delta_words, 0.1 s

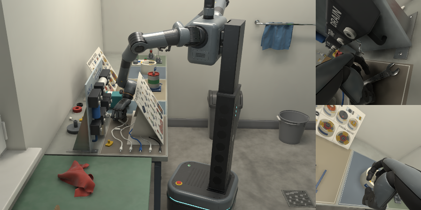R 60 727 2622, 0 100 0, -93 0 37, 7, tips 17 30 108, 25 63 109, 6 44 75, -13 40 67. L -213 943 1857, 5 98 -18, 60 11 79, 11, tips 17 -27 108, 26 -66 109, 6 -44 74, -13 -40 67. Base. Camera 949, 1 41 91, 100 -1 0

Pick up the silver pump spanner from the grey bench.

R tipaway 0 open 1t500499500i500500500m500500500r500500500 L down 4 cw 1 open 1t500500500i500500500m500500500r500500500
